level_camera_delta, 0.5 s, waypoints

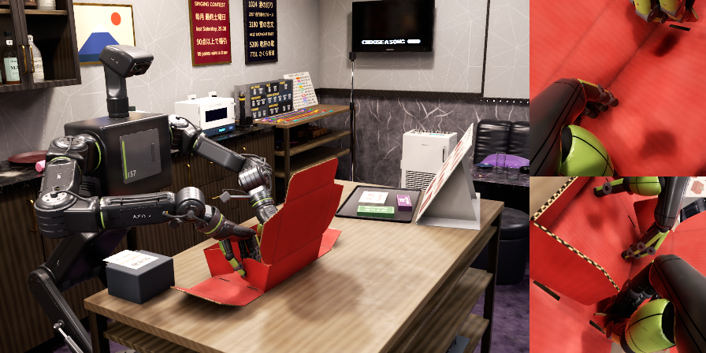R -61 548 1235, 31 92 -23, 64 -3 77, 0, tips 14 37 124, 20 50 125, 5 51 124, -12 51 122, -27 51 110. L 7 577 1377, 3 100 -1, -56 3 83, 96, tips 15 10 123, 21 -102 125, 4 -106 125, -12 -103 121, -28 -101 104. Base. Camera 592, -1 25 97, 100 3 0

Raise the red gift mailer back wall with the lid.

R494519502501501502500t507512496i500495498m499499500r500497499l499498499 L498518504503499502488t502495502i500500500m500518502r500500500l500499500 B500500500
